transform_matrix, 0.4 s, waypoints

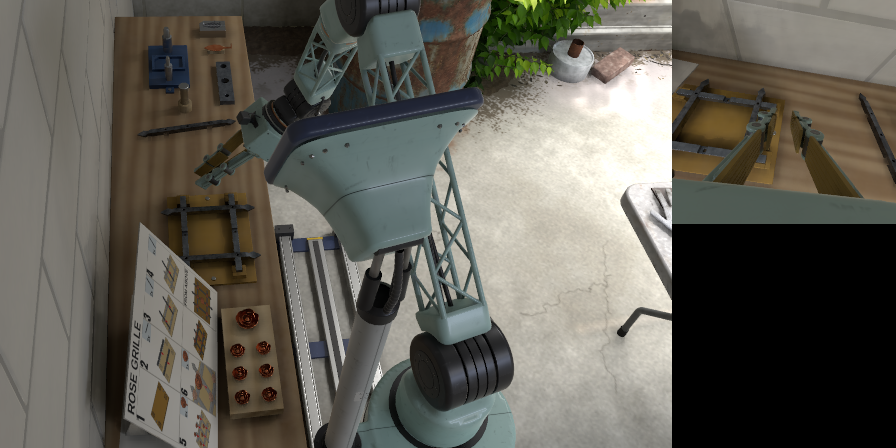R 732 407 820, -2 70 -71, 100 3 0, 28. Base. Camera -533 453 2185, 61 -19 -77, -17 -98 11
matrix: -0.018 1.000 -0.023 0.732 0.711 0.029 0.703 0.407 0.703 -0.004 -0.711 0.820; gripper: 0.028
base: 0.000 0.000 0.000

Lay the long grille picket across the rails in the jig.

matrix: -0.080 0.994 -0.075 0.897 0.704 0.110 0.701 0.423 0.705 0.004 -0.709 0.820
